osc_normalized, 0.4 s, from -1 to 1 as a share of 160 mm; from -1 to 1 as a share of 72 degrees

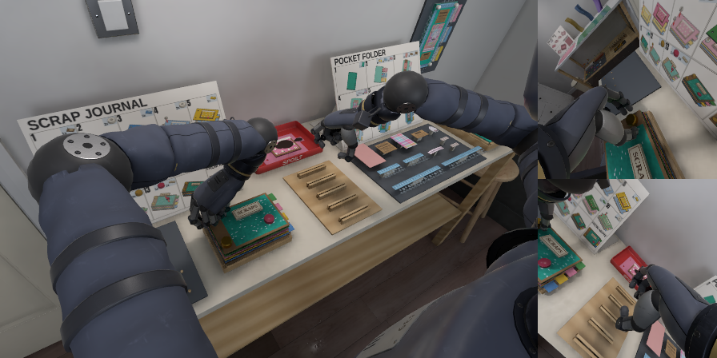R 488 -215 173, 0 0 -100, 96 26 0, 24, tips 17 20 106, 17 74 108, 7 44 74, -10 40 66, -22 39 60. L 510 84 80, 0 0 -100, 4 -100 0, 31, tips 15 -23 125, 24 -70 125, 7 -70 125, -10 -40 66, -22 -39 60. Base. Camera 106 206 598, 61 -39 -69, -50 -86 6

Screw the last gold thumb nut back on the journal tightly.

[0.000, 0.000, 0.000, 0.000, 0.000, 0.000, 0.50, 0.000, 0.000, 0.000, 0.000, 0.000, 0.000, 0.000, 0.000, 0.000, 0.000, 0.000, 0.000, 0.000, 0.000, 0.000, -0.001, -0.002, -0.002, 0.000, 0.000, 0.000, 0.89, 0.000, -0.042, -0.006, 0.001, 0.032, -0.001, 0.000, 0.029, 0.000, 0.000, 0.000, 0.000, 0.000, 0.000, 0.000, 0.000, 0.000, 0.000]
